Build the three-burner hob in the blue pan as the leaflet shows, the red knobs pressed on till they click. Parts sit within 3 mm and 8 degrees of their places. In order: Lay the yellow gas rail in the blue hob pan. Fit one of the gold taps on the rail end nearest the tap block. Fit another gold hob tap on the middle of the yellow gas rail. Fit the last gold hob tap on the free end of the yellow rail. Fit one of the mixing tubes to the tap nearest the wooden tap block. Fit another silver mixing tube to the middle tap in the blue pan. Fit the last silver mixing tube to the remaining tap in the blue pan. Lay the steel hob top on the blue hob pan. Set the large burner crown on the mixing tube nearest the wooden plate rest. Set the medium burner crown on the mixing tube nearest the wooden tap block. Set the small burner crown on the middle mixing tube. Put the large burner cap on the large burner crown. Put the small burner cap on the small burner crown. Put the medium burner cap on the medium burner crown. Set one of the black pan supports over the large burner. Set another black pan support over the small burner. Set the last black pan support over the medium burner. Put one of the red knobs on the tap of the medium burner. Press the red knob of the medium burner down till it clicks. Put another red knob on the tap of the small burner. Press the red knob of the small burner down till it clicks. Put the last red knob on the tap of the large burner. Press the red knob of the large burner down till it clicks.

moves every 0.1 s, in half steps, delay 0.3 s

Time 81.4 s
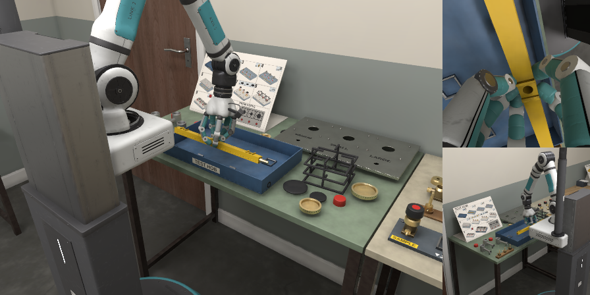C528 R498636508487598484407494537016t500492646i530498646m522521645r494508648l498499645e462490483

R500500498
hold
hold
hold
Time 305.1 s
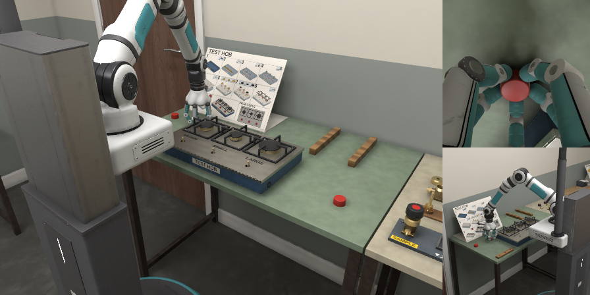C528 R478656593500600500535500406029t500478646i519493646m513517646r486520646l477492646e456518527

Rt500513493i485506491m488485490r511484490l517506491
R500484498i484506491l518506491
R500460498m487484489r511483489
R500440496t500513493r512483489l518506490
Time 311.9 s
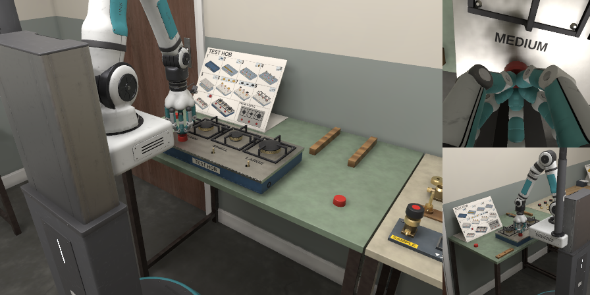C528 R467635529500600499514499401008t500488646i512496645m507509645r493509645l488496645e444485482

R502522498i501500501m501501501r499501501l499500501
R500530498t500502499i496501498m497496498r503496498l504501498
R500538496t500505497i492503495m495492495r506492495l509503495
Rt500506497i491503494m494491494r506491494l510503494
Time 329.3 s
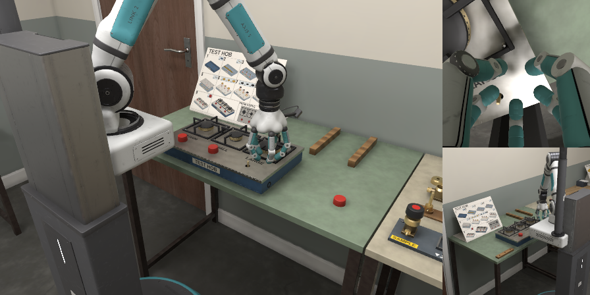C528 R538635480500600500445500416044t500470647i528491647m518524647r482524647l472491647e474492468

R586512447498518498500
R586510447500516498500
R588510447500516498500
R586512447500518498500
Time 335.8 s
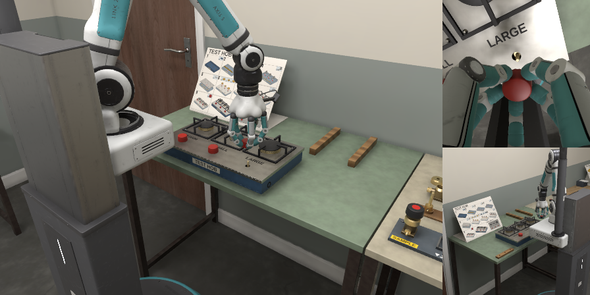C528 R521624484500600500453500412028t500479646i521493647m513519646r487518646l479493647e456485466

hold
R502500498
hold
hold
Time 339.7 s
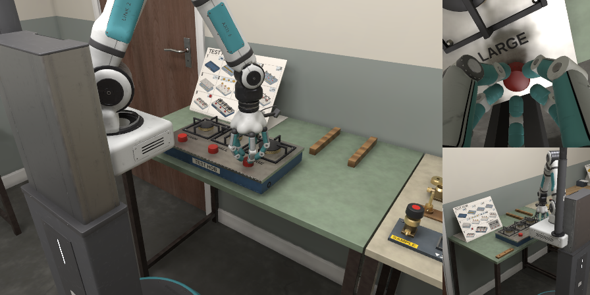C528 R522636484500600500453500412030t500478647i522493647m514519647r486518647l479493647e466489468

Rt500511494i484505490m490486490r511486490l516505490
Rt500499500i499500500m499500500r501500500l501500500
R500500498t500500501i499500500m500500501r500500501l501500500
R500506498r499500500
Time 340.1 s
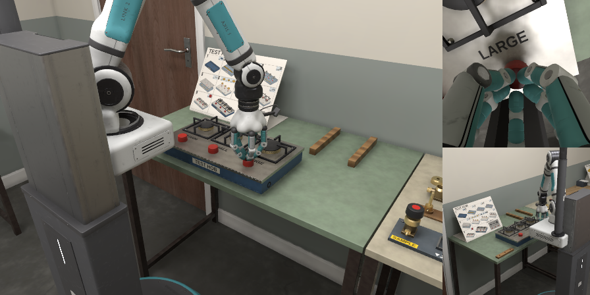C528 R521635484500600500453500412014t500486646i514495646m509512646r491512646l486495646e466488468

R498514498t500505498i495502497m497495497r503495497l505502497
R498520500t500499501i502500502m501501502r499501502l497500502
R498522498i503499502m501502502l497499502
R498532498t500496502m502502502r498503502
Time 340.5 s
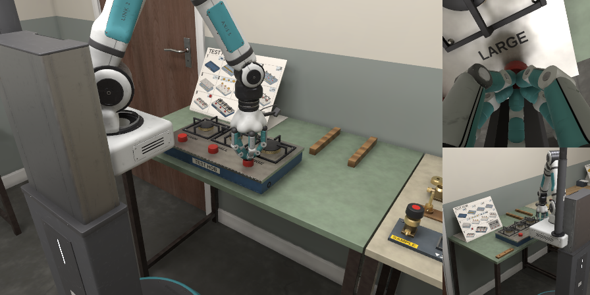C528 R522636484500600500453500412010t500487646i511496645m507510645r493510645l489496645e466489468

R498540498t500496502m502503502l497499502
Rt500495503i504499503m503504503r498504503
R498538498498500502500r497504503l496499503
Rt500499501i499500500m500499500r500500501l501500500
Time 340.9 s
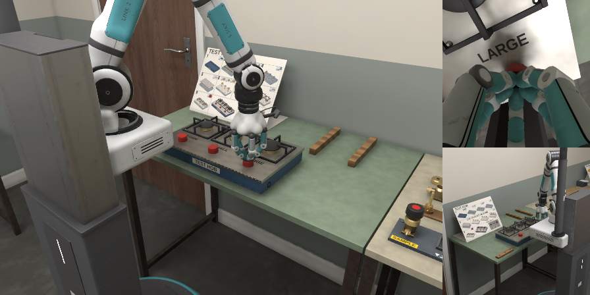C528 R522637484501600500453501412007t500488645i511496645m507509645r493509645l489496645e468489469

Rt500503499i494502497m496495497r504495497l506502497
Rt500506497i490503494m494491494r506491494l510503494
R496538496i490503494
Rt500506497i489503494m494490494r507491494l511503494
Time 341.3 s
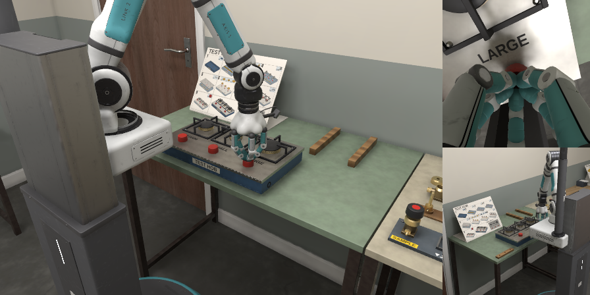C528 R522637484501600500453501412007t500489645i511497645m507510645r493509645l489497645e468489469

R494532496t500509495i485504490m491487490r509487490l515505490
R494512496i484505490m491486490r510487490l516505490
R494488496
R494460494
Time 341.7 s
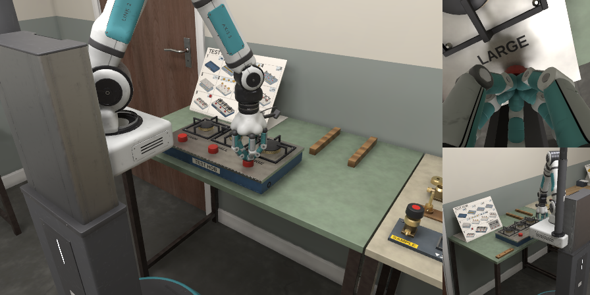C528 R522637484501600500453501412003t500491643i509498643m505508643r494508643l491497643e468490469

R492438492i486505490m491487490r509488490l514505490
R483432481t500501498i495502495m497495495r503496495l505502495
R473432469t500484502i513496501m508511501r492511501l487496501
R467432461t500474503i526492503m516521503r484522503l474492503
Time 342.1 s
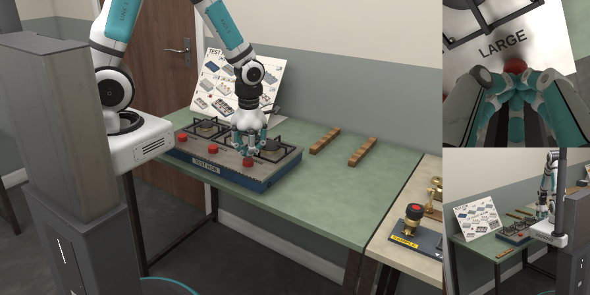C528 R522634483500600500453500412003t500490644i508497644m505508644r495508643l492497643e464488468

R467434461t500476503i525492504m516521504r485521504l475492504
R471444467t500486501
R479458475
R490478486i503499500l497499500
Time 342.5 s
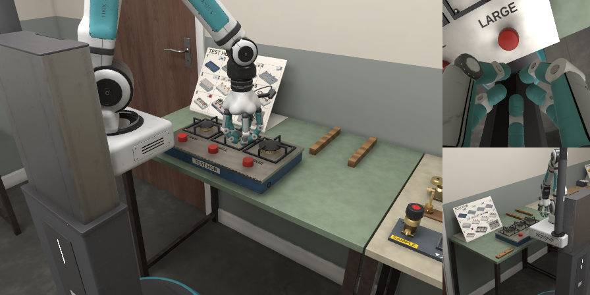C528 R515617476501600500453500412038t500471646i524492645m515521645r485521645l476492645e447483462

R498494494
R500500500
hold
hold
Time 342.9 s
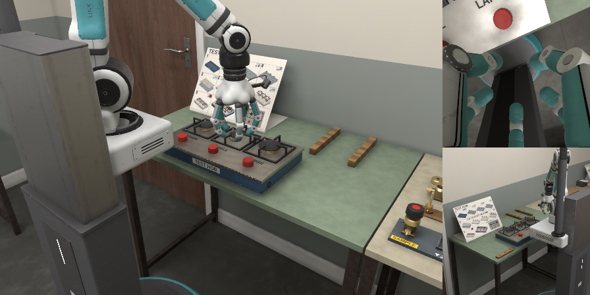C528 R512609472501600500453500412060t500462647i536489647m522531647r478530647l464488647e434482459

hold
hold
hold
hold
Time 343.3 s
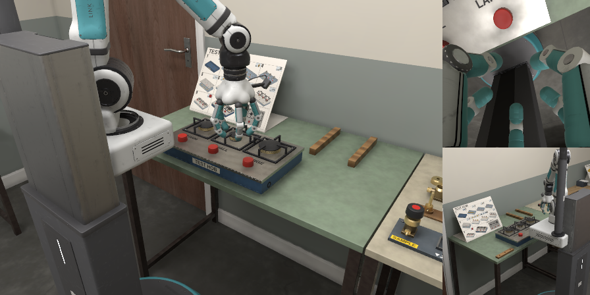C528 R512609472500600500453500412060t500462647i536489647m523531647r478530647l464488647e434482459

hold
hold
hold
hold
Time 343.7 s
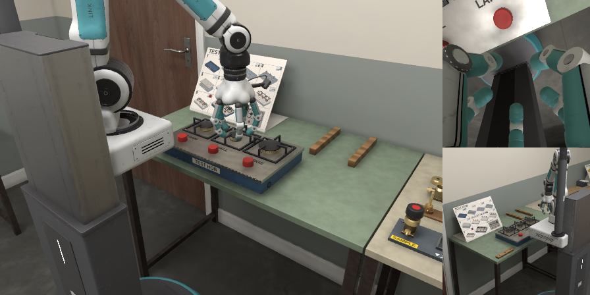C528 R512609472500600500453500412060t500462647i536489647m523531647r478530647l464488647e434482459

hold
hold
hold
hold
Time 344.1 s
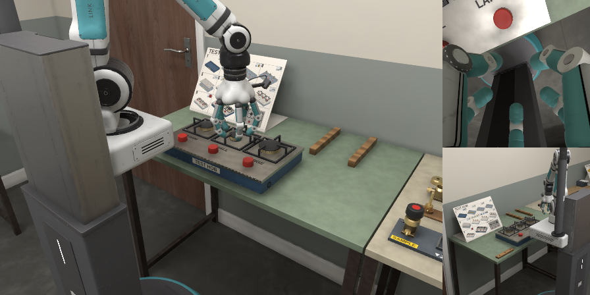C528 R512609472500600500453500412060t500462647i536489647m523531647r478530647l464488647e434482459

done
